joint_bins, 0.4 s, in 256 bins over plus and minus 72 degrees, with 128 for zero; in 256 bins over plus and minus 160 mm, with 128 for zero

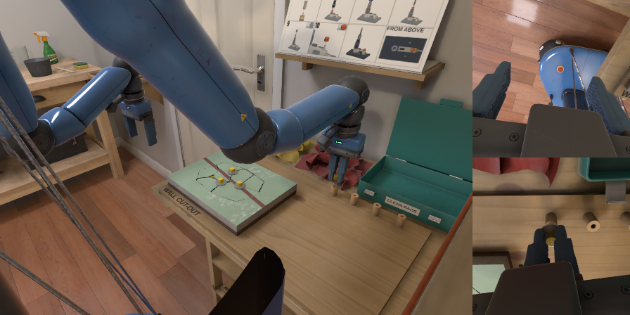R joints 11 29 67 0 -96 -13, 599 -313 879, 0 0 -100, 4 -100 0, 12. L joints 8 -3 117 0 -114 -8, 400 260 911, 0 0 -100, 0 -100 0, 94. Torso joints 741. Base. Camera -60 -523 1318, 66 56 -50, 63 -78 -4

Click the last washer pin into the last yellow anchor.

122 121 146 128 117 134 1 128 128 128 128 128 128 255 128 128 128 128
